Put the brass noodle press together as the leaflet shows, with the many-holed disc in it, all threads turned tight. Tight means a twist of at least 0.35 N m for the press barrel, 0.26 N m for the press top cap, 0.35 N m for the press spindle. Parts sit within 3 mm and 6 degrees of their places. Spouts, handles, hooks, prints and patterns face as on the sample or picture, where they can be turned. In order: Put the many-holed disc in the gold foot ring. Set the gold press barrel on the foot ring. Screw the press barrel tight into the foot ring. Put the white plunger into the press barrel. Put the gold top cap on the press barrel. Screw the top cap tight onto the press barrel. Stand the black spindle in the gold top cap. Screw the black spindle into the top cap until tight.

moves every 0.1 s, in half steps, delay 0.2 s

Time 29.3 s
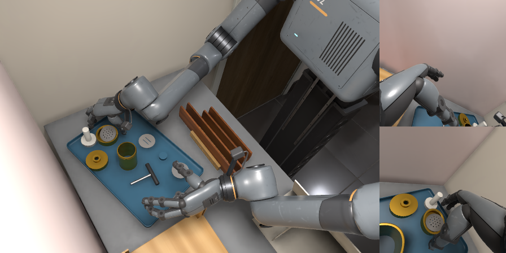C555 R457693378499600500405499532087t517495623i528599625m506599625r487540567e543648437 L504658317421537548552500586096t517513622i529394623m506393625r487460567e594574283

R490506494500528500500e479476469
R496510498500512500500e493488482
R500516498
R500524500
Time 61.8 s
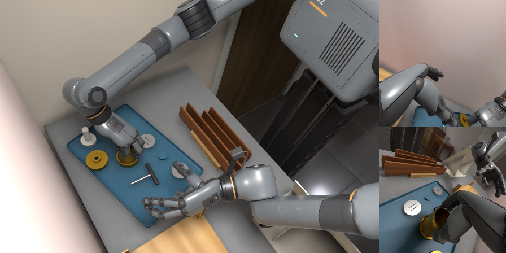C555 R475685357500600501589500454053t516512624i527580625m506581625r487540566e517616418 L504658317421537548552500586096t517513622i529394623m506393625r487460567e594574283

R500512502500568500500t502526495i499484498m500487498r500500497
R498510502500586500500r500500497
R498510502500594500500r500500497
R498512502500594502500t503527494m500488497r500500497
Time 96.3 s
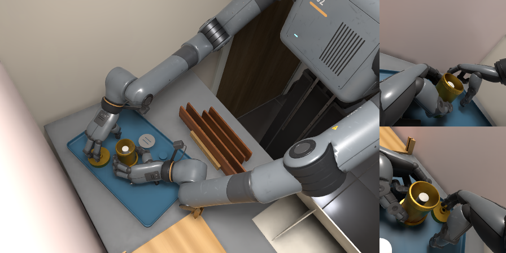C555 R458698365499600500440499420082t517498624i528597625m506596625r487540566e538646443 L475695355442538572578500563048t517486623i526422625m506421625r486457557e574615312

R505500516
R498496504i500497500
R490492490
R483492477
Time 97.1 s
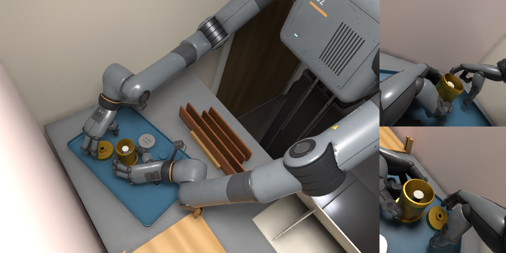C555 R455697365500600500440500420080t517498624i528595625m506596625r487540566e536644442 L475695355442538572578500563048t517486623i526422625m506421625r486457557e574615312

hold
hold
R498512498
R498524496
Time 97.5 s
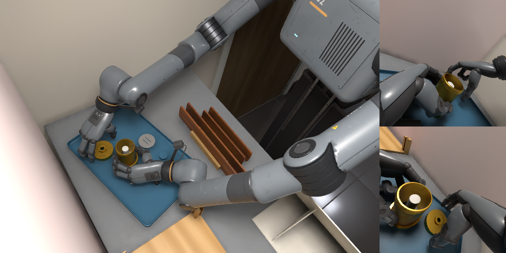C555 R454696363500600500440500420080t517498624i528595625m506596625r487540566e535644441 L475695355442538572578500563048t517486623i526422625m506421625r486457557e574615312

R498524496
R500518498
R502510500
hold
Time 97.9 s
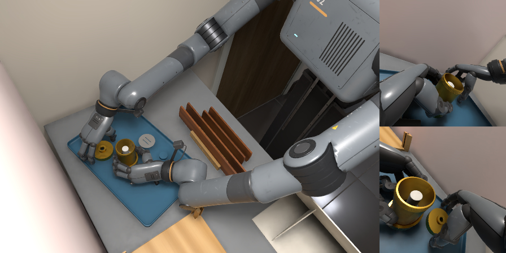C555 R454701363500600500440500420080t517498624i528595625m506596625r487540566e535643439 L475695355442538572578500563048t517486623i526422625m506421625r486457557e574615312

hold
R500500500
Rt500502500i500497500m500498500
R500500500500498498500t500507500i499492500m500492500
R500500498t500511500i499488500m500488500
Rt500511500i499488500m500488500
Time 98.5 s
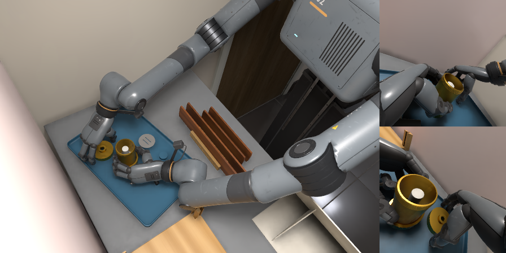C555 R454702363500600500441500420074t517501624i528591625m506592625r487540566e535643439 L475695355442538572578500563048t517486623i526422625m506421625r486457557e574615312

R502500498t500506500i500495500m500494500
Rt500499500i500500499m500500499
R502500500500498500500t501509500i500496500m500496499r500500499
Rt501519499i499491500m500491499r500500497
Rt502526497i499487499m500488498
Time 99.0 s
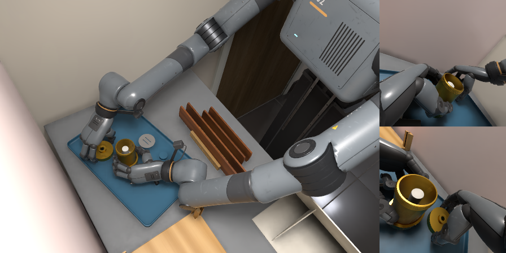C555 R454702362500600500441500419062t516506624i527584624m506584624r487540566e535643439 L475695355442538572578500563048t517486623i526422625m506421625r486457557e574615312

Ri499487499r500500497
Rt502526497i499485499m500487498r500500497
R500496500r500500497
R500478500500498500500r500500497
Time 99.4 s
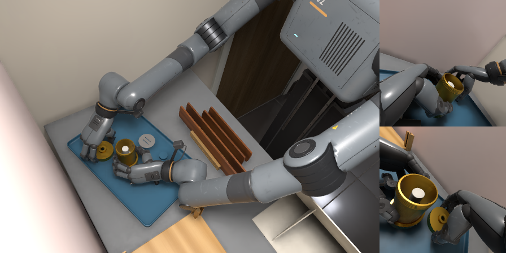C555 R454702362500600500441500419058t516508624i527583625m506583625r487540563e535643439 L475695355442538572578500563048t517486623i526422625m506421625r486457557e574615312

R502456500500492500500
R504436498498468500500i499486498r500501497
R508428498500444500500
R508430496500432500500
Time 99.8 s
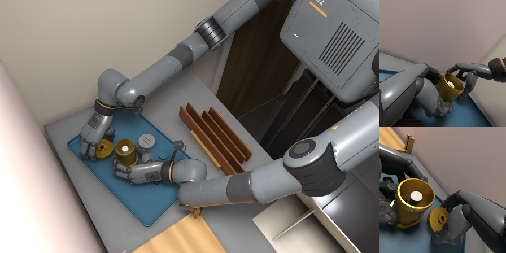C555 R454698362500600500444500417058t516508624i527583625m506582625r487540559e534643440 L475695355442538572578500563048t517486623i526422625m506421625r486457557e574615312

R510438496500428500500m500488497r500501499
R512442496500428498500
R514446495500428498500
R522458491498428498500
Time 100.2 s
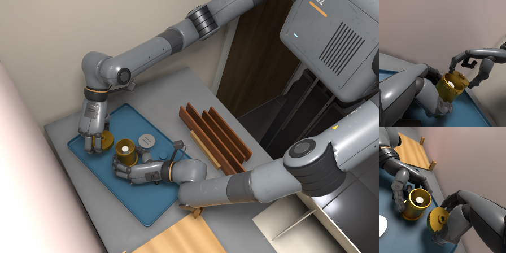C555 R456684362499600500487500401058t516508624i527583625m506582625r487541557e525634442 L475695355442538572578500563048t517486623i526422625m506421625r486457557e574615312

R532472489498428498500
R543486486500428500500
R549494484500428500500
R553500482500428498500
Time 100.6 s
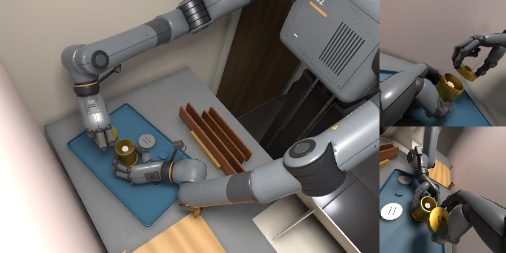C555 R462675360500600499546500411058t516508624i527582625m506582625r487542557e517623432 L475695355442538572578500563048t517486623i526422625m506421625r486457557e574615312

R547504484502432498500
R534506487502448500500
R522506493500468500500
R512502498500486500500
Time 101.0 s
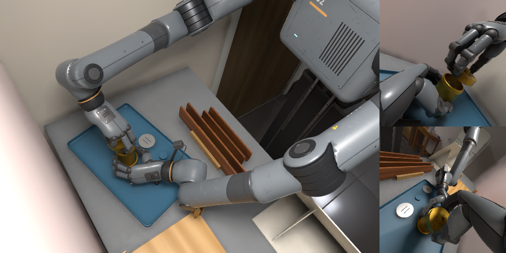C555 R472676356500600500584500446058t516508624i527582625m506582625r487542557e517616420 L475695355442538572578500563048t517486623i526422625m506421625r486457557e574615312

hold
hold
hold
R500500500
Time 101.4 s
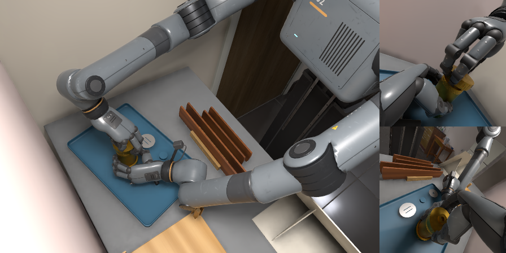C555 R474677355500600500589500455058t516508624i527582625m506582625r487542557e517616419 L475695355442538572578500563048t517486623i526422625m506421625r486457557e574615312

R500502498
R500504498
R500506498
R500506500
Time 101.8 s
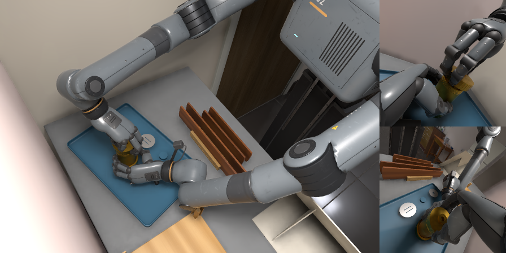C555 R474678355500600500589500455058t516508624i527582625m506582625r487542557e517616418 L475695355442538572578500563048t517486623i526422625m506421625r486457557e574615312

R502506500
R502506500
R500508500
R500506500
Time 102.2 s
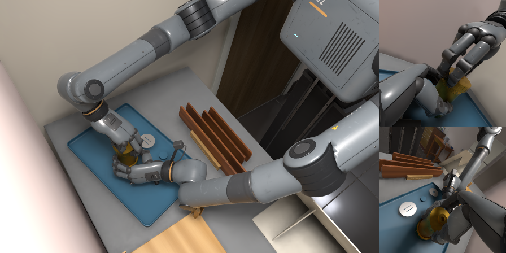C555 R475680355500600500589500454058t516508624i527582625m506582625r487542557e518615417 L475695355442538572578500563048t517486623i526422625m506421625r486457557e574615312

R502506500
R502506500
hold
hold
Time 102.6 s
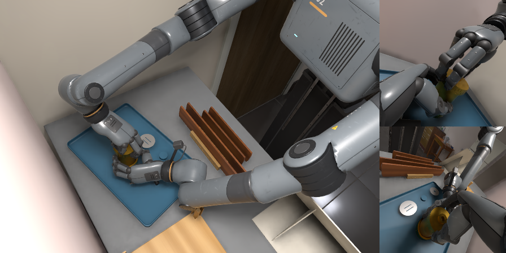C555 R474681355500600500589500454058t516508624i527583625m506582625r487542557e518615416 L475695355442538572578500563048t517486623i526422625m506421625r486457557e574615312

R500506500500504498500
R500504500500530498500t502525497i499487499m500489498r500501500
R500502500500560500500
R500502502500584500500t501524497i499488499m500490498
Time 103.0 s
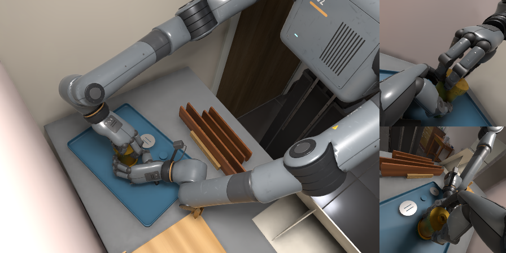C555 R474681355500600500587500451058t517508624i527583625m506582624r487542557e518618419 L475695355441538572578500563048t517486623i526422625m506421625r486457557e574615312

R500502502500600498500t501523497
R500502502500606500500
R500500502500604500500
R500500502498604500500
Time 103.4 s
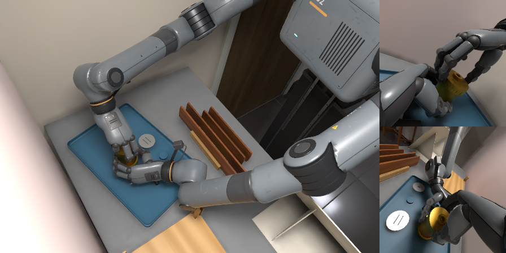C555 R474681355500600501549501413058t516507624i527583625m506582624r486543557e522630435 L475695355442538572578500563048t517486623i526422625m506421625r486457557e574615312

R498500502498604502500 Lt506460488i498522494m500521494
R500500502500606502500
R500500502500606502500
R498500502500604502500
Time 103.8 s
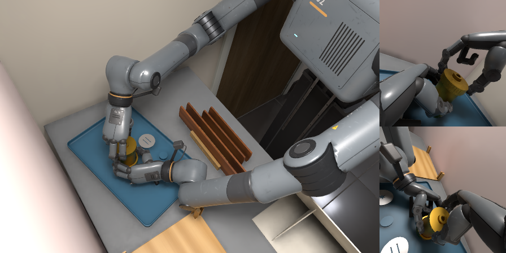C555 R473681356501600501464501407058t516507623i527583625m506582624r486543557e538646446 L475695355442538572578500563048t517486623i526422625m506421625r486457557e574615312

R498500502500602502500 Lt506459488m500522495
R500500502502586502500
R500500500502564502500t503523498i499489499
R498498500500536502500
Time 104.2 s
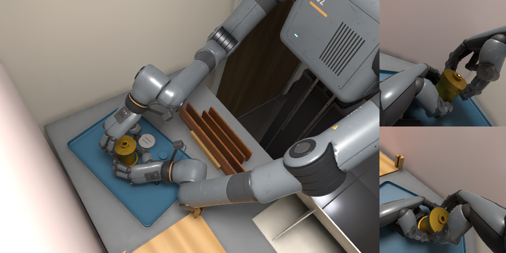C555 R473681356502600500413501450058t516507623i527582625m506582624r486543557e547651439 L475695355442538572578500563048t517486623i526422624m506421625r486457557e574615312

R498498500500514502500
hold
L502500500
R500500500t502517499i499492499m500493499
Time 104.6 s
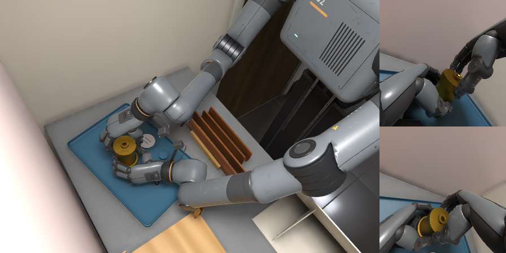C555 R473681356501600500402501479058t516507623i527582625m506581624r486543557e550651432 L475695355442538572578500563048t517486623i526422624m506421625r486457557e574615312

R500500500500498502500t501506500i500497500m500498500e494498508
Rt500499500i500501500m500501500e489498514
Rt500499500i500501500m500501500 Lt505460489i498521495m500521494
R500498500500496502500t500499500i500502500m500502500e485496515
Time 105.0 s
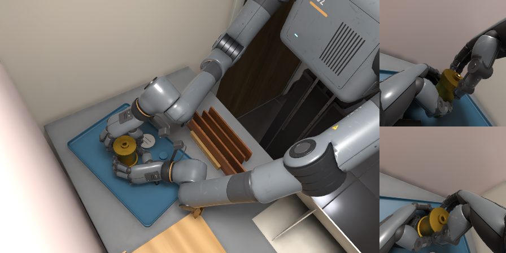C555 R473681356500600500402500478060t517506623i527583625m506582625r486543557e550651433 L475695355442538572578500563048t517486623i526422624m506421625r486457557e574615312

R500498500500484502500t500499500i500503500m500503500e475492531
R500500502500466500500t500496500i501507500m500507500r500499501
R500502502500434498500t500493500i501509500m500510500r500499505
R502502500500404498500t500495500r500497506 Lt506459488i498522495
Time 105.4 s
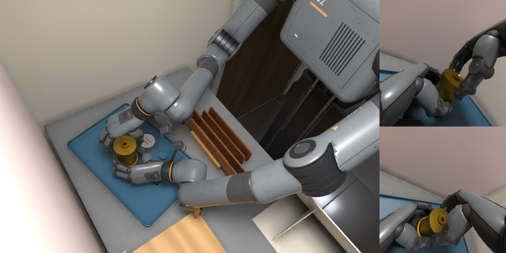C555 R473681356499600500405499470066t516503623i527586625m506585624r486543557e546650437 L475695355442538572578500563048t517486624i526422624m506421625r486457557e574615312

R502500500500390498500t500499500r500498506
R502498500500390498500t500502500r500499505
R502498498498388498500
R502498498498388498500
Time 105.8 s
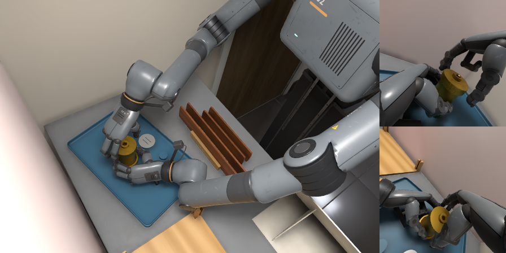C555 R474682356500600501448501415079t516498623i528593625m506594624r487540564e538645448 L475695355442538572578500563048t517486624i526422624m506421625r486457557e574615312

R500496498498390498500r500500501
R500496498500390498500
R502496496500388498500
R504496494500392496500
